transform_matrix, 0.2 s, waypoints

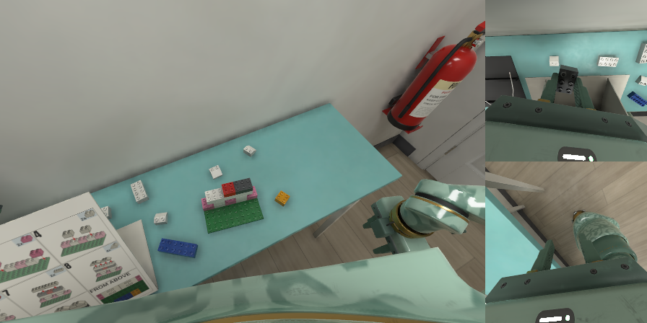R 202 -343 72, 1 1 -100, -100 3 -1, 48. L 352 501 172, 1 1 -100, 4 -100 -1, 30. Base. Head -9 57. Camera 115 -10 620, 53 -8 -84, -15 -99 0
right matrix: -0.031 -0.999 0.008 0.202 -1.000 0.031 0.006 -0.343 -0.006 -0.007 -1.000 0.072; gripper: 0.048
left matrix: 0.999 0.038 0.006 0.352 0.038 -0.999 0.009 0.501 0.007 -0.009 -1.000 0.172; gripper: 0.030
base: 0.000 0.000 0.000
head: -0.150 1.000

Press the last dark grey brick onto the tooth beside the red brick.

right matrix: -0.041 -0.999 0.002 0.202 -0.999 0.041 0.010 -0.343 -0.010 -0.001 -1.000 0.071
left matrix: 0.947 -0.322 0.004 0.374 -0.322 -0.947 0.000 0.385 0.004 -0.002 -1.000 0.174; gripper: 0.000
base: 0.000 0.000 0.001
